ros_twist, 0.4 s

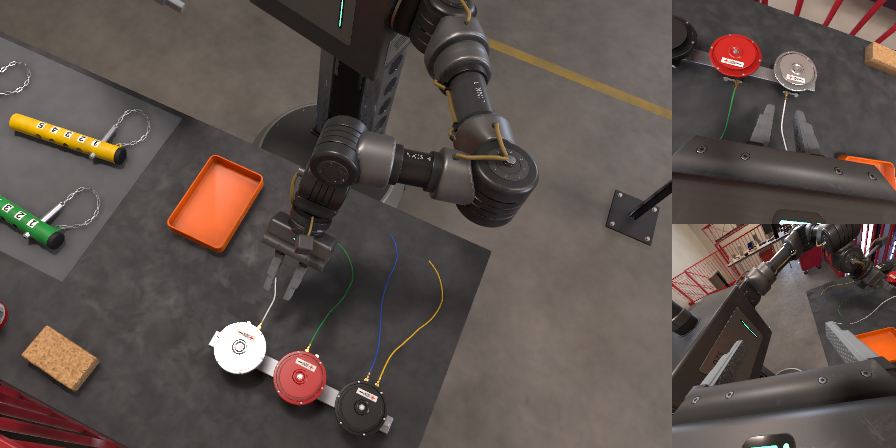R 353 -79 342, -31 88 -37, 95 26 -17, 110. L 616 319 97, 68 10 -73, 20 -98 5, 28. Base. Camera 841 525 1017, -38 -20 -90, -60 79 8

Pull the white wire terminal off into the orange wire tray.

right_twist: {linear: {x: 0.001, y: 0.000, z: 0.000}, angular: {x: 0.00, y: 0.00, z: 0.00}}
right_gripper: {position: 0.110}
left_twist: {linear: {x: 0.054, y: -0.003, z: -0.060}, angular: {x: 0.05, y: 0.06, z: 0.03}}
left_gripper: {position: 0.028}
cmd_vel: {linear: {x: 0.000, y: 0.000}, angular: {z: 0.000}}
